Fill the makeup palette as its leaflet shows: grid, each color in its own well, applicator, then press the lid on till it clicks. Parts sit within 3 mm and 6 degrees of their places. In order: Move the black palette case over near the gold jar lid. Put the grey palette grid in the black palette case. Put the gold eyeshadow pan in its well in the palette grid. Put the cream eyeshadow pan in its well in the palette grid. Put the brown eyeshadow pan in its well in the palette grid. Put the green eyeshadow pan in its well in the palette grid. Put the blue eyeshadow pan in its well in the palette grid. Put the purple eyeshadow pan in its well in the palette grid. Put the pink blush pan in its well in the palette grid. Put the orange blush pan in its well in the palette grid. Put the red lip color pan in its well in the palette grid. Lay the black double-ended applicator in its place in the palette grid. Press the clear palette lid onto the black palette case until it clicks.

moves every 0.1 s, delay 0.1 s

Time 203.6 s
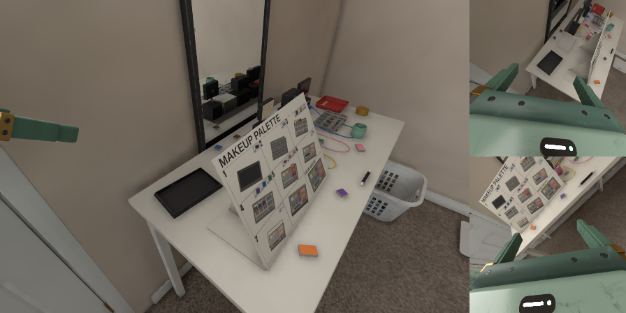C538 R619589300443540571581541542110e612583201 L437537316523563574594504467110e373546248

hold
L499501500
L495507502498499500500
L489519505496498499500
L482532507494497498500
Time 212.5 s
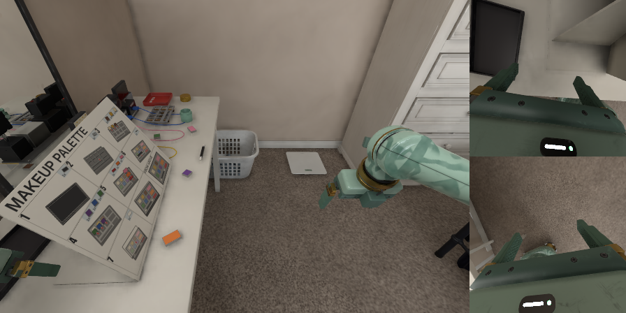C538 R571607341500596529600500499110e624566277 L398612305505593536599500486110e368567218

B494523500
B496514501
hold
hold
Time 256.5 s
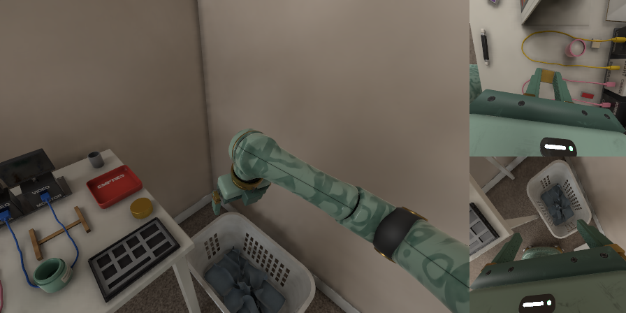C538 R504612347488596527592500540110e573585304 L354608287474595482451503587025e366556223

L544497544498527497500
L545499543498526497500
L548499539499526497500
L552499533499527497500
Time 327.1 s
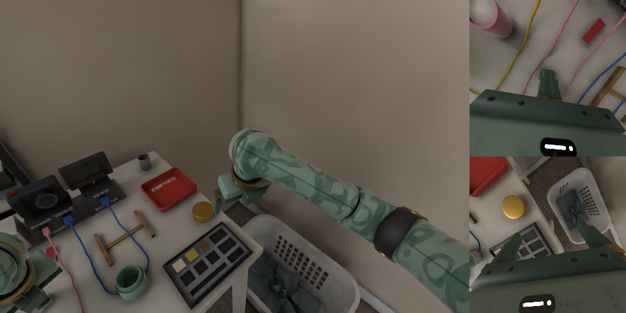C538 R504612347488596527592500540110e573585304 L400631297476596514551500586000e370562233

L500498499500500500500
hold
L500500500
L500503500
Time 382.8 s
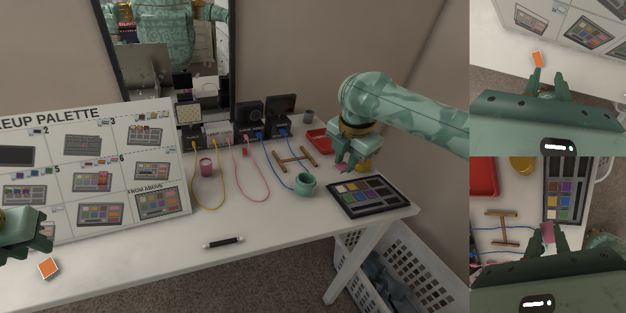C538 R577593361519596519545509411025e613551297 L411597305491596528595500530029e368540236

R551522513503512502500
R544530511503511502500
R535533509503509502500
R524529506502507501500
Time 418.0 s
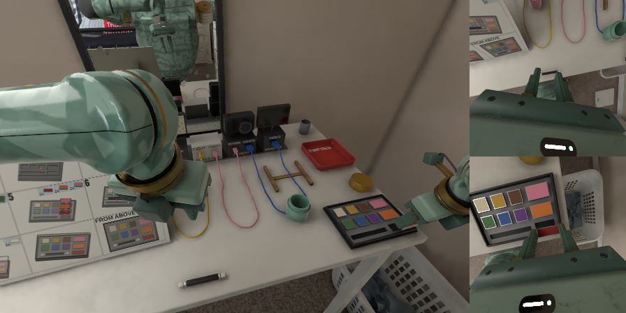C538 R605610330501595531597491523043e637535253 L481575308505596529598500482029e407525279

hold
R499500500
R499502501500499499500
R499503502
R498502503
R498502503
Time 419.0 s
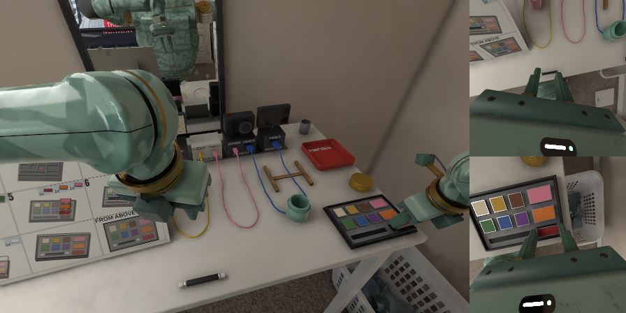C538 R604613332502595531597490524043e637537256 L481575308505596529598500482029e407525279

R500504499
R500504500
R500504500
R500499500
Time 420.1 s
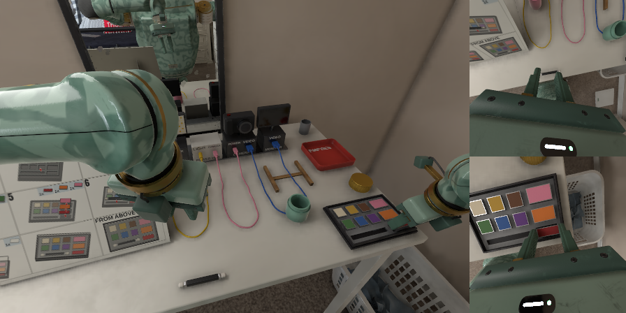C538 R604614332502595531597490524043e637537256 L481575308505596529598500482029e407525279

R497500502500501501500
R497500502
R498500501501500500500
R499500500504500501500
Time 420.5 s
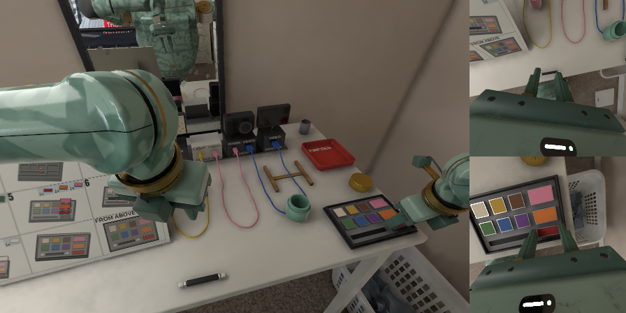C538 R603614333501595531597491523043e637538257 L481575308505596529598500482029e407525279

R500501499506500503514
R500500498504499502504
hold
hold
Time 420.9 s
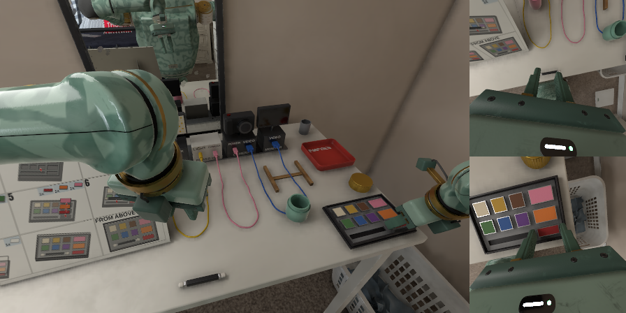C538 R602614333499593537597492523047e637536255 L481575308505596529598500482029e407525279

R500498500
R500494500
R500487500
R500476500
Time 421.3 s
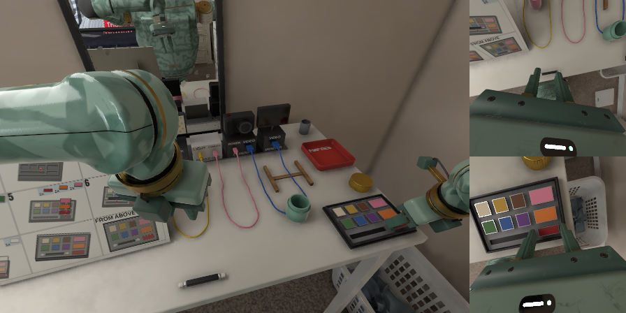C538 R602613333499593537597492523047e637536254 L481575308505596529598500482029e407525279

R500469499
R500468500
R500474500
R500486500
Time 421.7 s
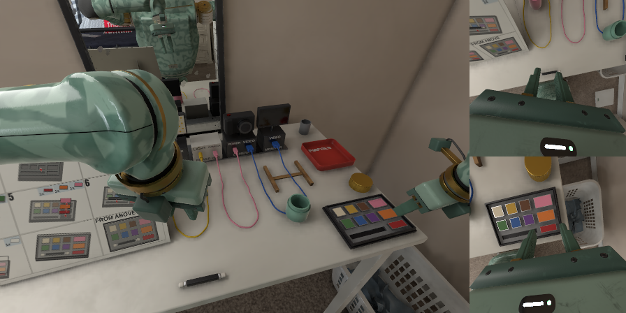C538 R603600333499593537597492523047e637533251 L481575308505596529598500482029e407525279

R500495500
hold
hold
R487498501500495500481 L489503499500498500500
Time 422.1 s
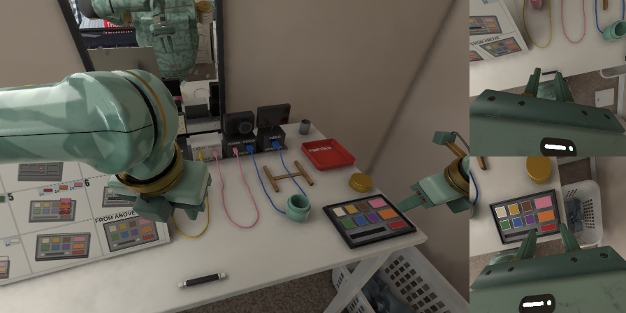C538 R603598333499593537597492523047e637532251 L481575308505596529598500482029e407525279

R473496503499488500500 L476507498500495500500
R457494506499481500500 L461512497500492500500
R447493507498475501500 L450516496500490500500
R441492507498472501500 L444518496500489500500
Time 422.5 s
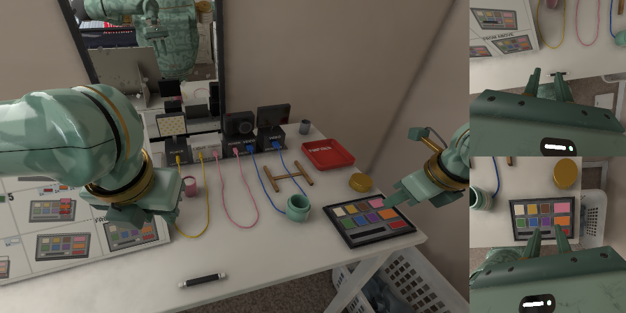C538 R589596335492593535590492543028e637536256 L468578308503596529600500490029e399527275

R439492506498471501500 L442518496500489500500
R440495502498471501500 L442518496500489500500
R441498497498472501500e478519540 L442518495500488501500
R441500492498475500500 L442518495500488501500
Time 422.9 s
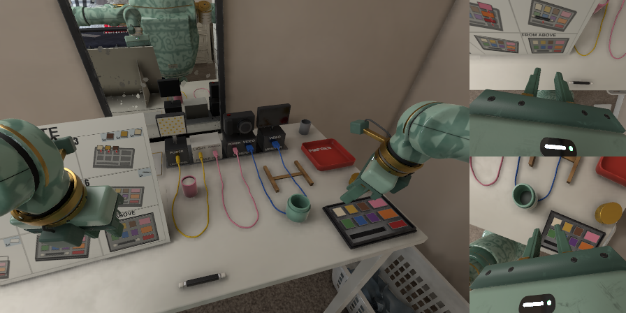C538 R563594337478594525564495577028e631546274 L444586307499596529600499507029e382534260

R442503487498478500500 L442518495500489501500
R443508481498480500500 L444517496500489500500
R444511477499482500500 L450515496500490500500
R445514472499484500500 L462511496500492501500
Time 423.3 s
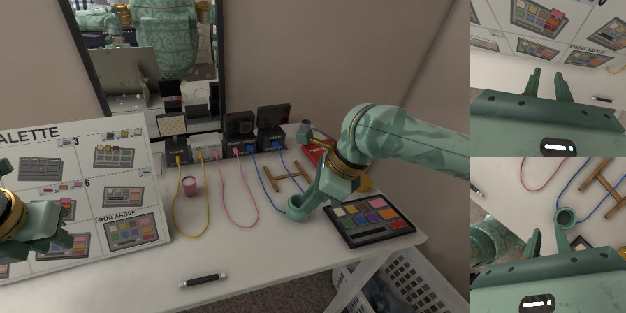C538 R538596331473595514536497593028e619554290 L420594306494596529597499524029e371540242

R447515470499485500500 L476507498500495501500
R448516468499484500500 L489503499
R449516469499484500500 L496501499
R449516469499484500500
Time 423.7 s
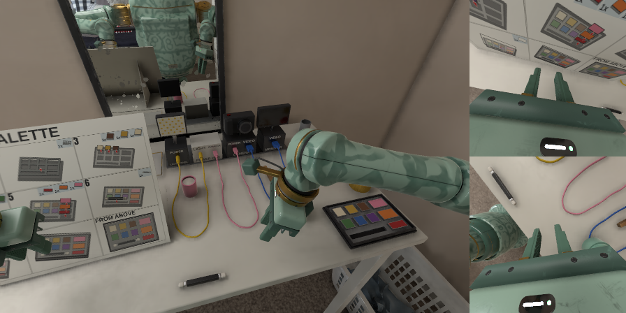C538 R515603319472596506513498599028e603562302 L410597305491596528596500529029e368542234

R449515469499485500500
R451514470499485500500 L501499500
R456513473499487500500
R466510479500490500500
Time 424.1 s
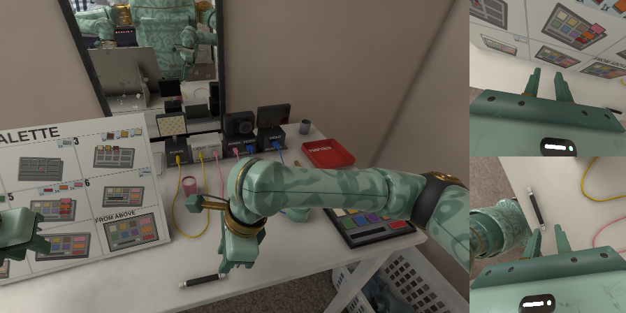C538 R493610306473596498490500599028e582569309 L410597305491596528596500529029e368543234

R478506486500493500500
R490502494
R497501498
R500500500500500501500
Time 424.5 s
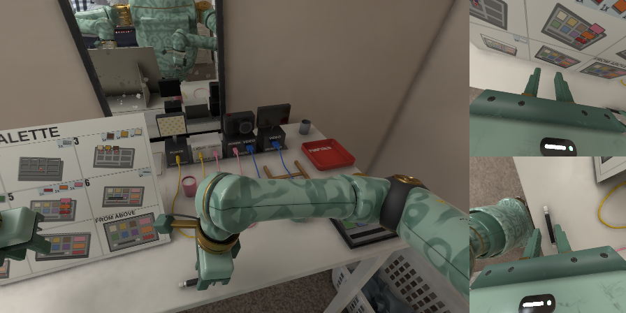C538 R485613302473596495482500598028e570572311 L410597305491596528596500529029e368543234

hold
hold
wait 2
R500500500
R499502500
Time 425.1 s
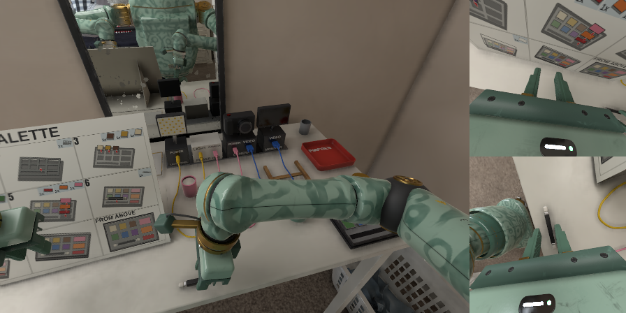C538 R485613302473596495481500598028e571572310 L410597305491596528596500529029e368543234

R498504501
R498505501
R499504501
R500504500
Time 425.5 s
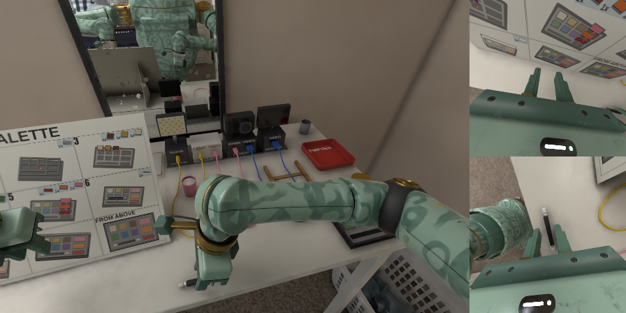C538 R484615302473596495482500598028e570574310 L410597305491596528596500529029e368543234

R500505500
R501505500
R501505500
R500505499
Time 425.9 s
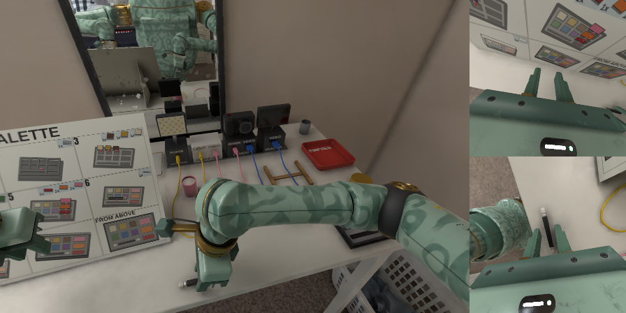C538 R484617302473596495481500598028e570575309 L410597305491596528596500529029e368543234

R500505499
R500504500
R501504500
R500500500
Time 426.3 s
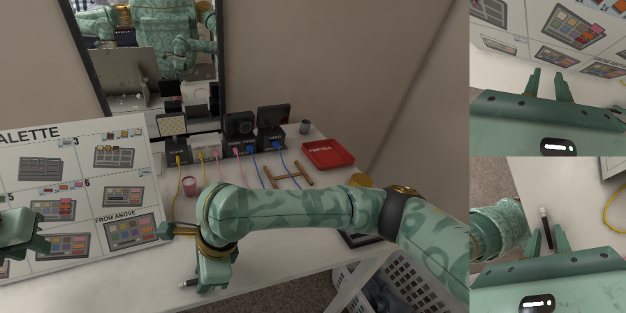C538 R484619302473596495481500598028e570576309 L410597305491596528596500529029e368543234

hold
hold
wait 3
R501499499
R501497499499499500500
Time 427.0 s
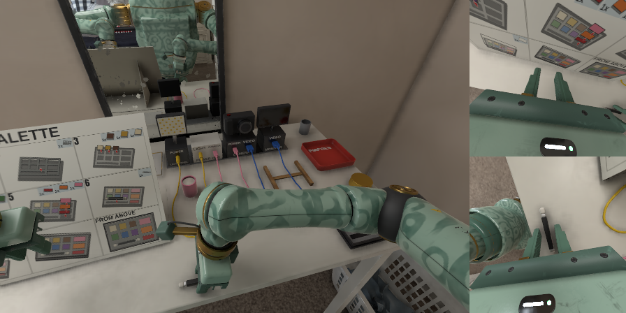C538 R484619303473596495481500598028e570576309 L410597305491596528596500529029e368543234

R501495499
R500495500
R500497500500500499500
hold
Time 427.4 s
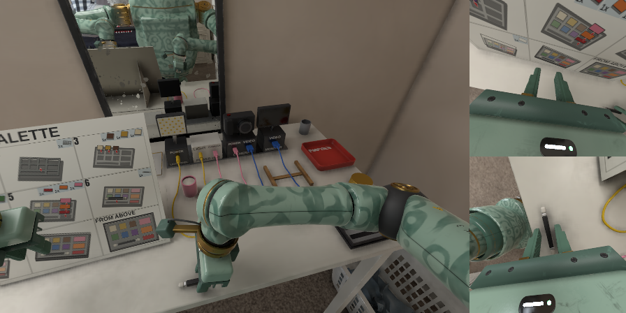C538 R484618302473596494481500598028e571575309 L410597305491596528596500529029e368543234

hold
hold
R500500500500500500472
hold
hold
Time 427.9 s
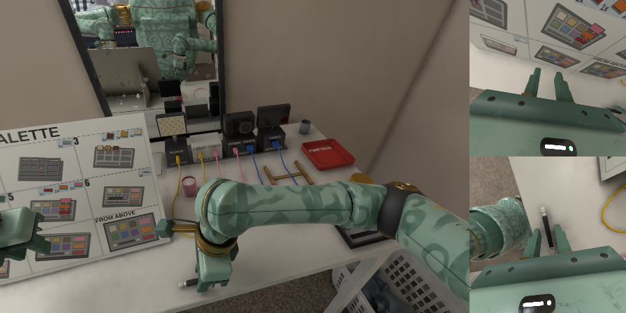C538 R484618302474596494481501598026e570575309 L410597305491596528596500529029e368543234

hold
R501495499
R501487499
R500474500
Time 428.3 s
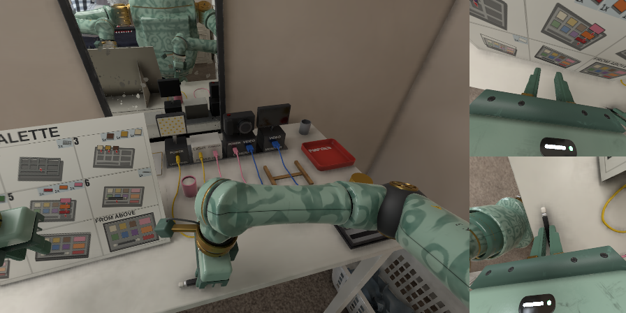C538 R484617302474596494481501598009e570574309 L410597305491596528596500529029e368543234

R500460501
R500463500
R500480499
hold
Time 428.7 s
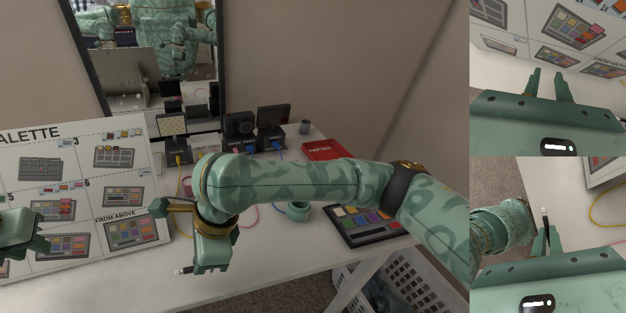C538 R484603303473596494481501598009e569565313 L410597305491596528596500529029e368543234

hold
R500500500
R503497501501503500500
R508493504501509500500
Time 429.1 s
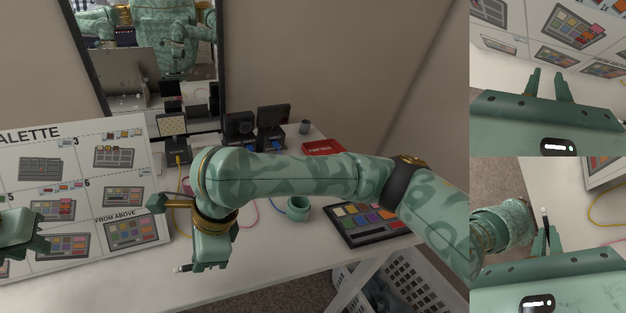C538 R484602302474596494481501598009e569564314 L410597305491596528596500529029e368543234

R515488507501516500500
R521485510501522499500
R525485513502526499500
R527487516502528498500
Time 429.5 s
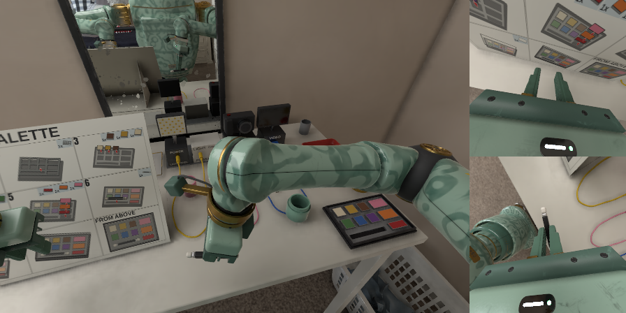C538 R491597306473596503508499600009e575559314 L410597305491596528596500529029e368543234

R527489518501528498500
R527492520501528498500
R527495521501528498500
R528497523501528497500
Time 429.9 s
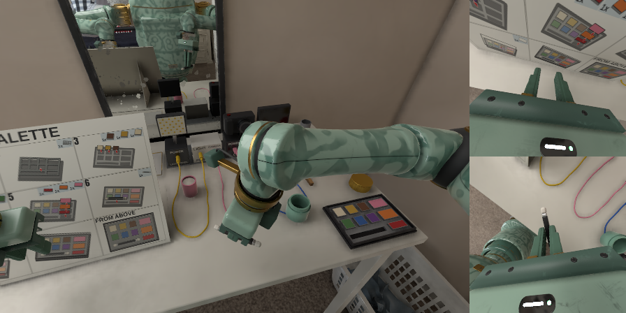C538 R503593314478596515548497588009e585551313 L410597305491596528596500529029e368543234

R528498524501528497500
R528499524502528497500
R528500522502528497500
R529500520501528498500
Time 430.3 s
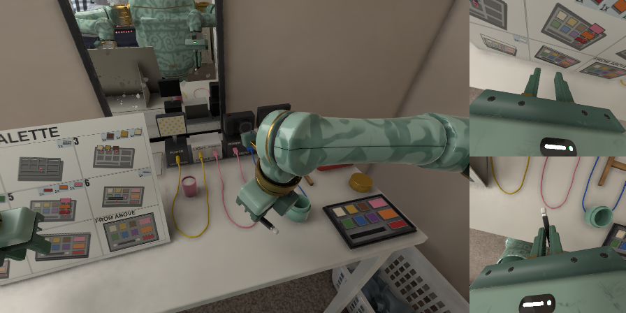C538 R515592324490597523580494560009e592545311 L410597305491596528596500529029e368543234

R530500518501527498500
R531499515501527497500
R532499512501528497500
R533499509500528497500
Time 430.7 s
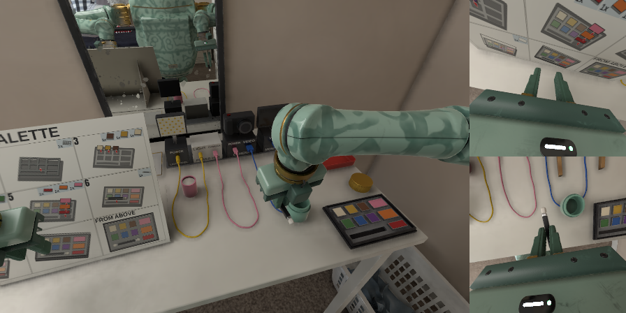C538 R528592331502597526597492523009e598541308 L410597305491596528596500529029e368543234

R533500505499528498500
R534500502499528498500
R535499499499528497500
R536499497499528497500
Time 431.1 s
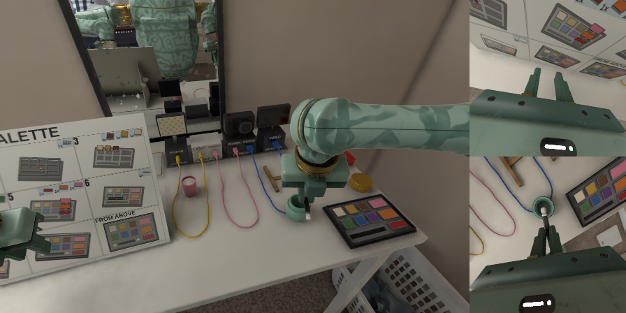C538 R543592333514597521598490482009e604537304 L410597305491596528596500529029e368543234

R536500496499528497500
R535501495499528498500
R533503495499527498500
R532506496499528498500
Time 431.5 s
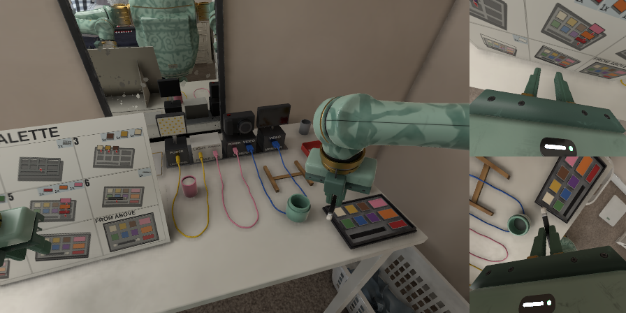C538 R558593331523597511582487444009e611535299 L410597305491596528596500529029e368543234

R531511498498528497500
R532516499498528498500
R532522501498527499500
R530527502499526499500
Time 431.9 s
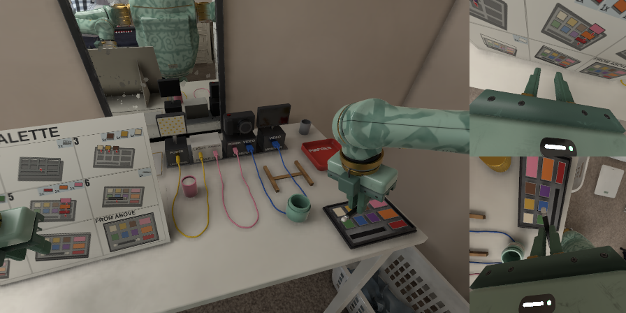C538 R572599330527596498551484416009e617536294 L410597305491596528596500529029e368543234

R524527503499522499500
R517521503499516499500
R510513502500510499500
R504505500
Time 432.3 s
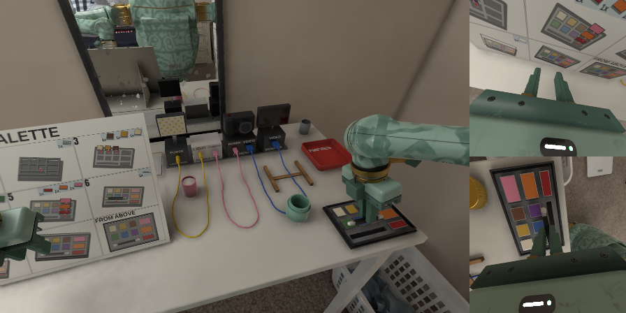C538 R581609332526596487524481405009e619540291 L410597305491596528596500529029e368543234

hold
hold
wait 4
R500500499
R501501497
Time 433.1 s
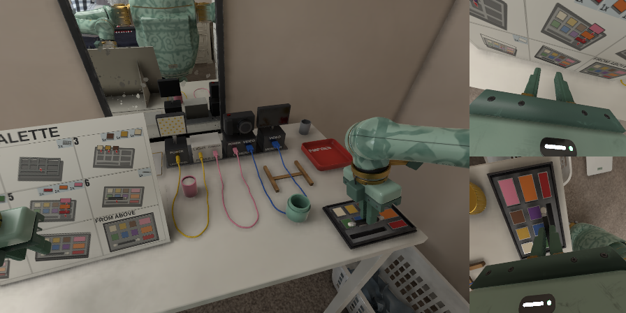C538 R582610332526596488522482404009e619540291 L410597305491596528596500529029e368543234

R502502495
R502503495
R501503495
R501502496
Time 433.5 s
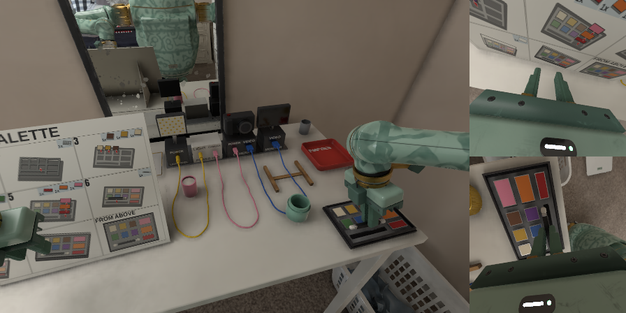C538 R582611330526596488522482404009e620541290 L410597305491596528596500529029e368543234

R502502496
R502502495499501501500
R501503496
R501504497500500500500
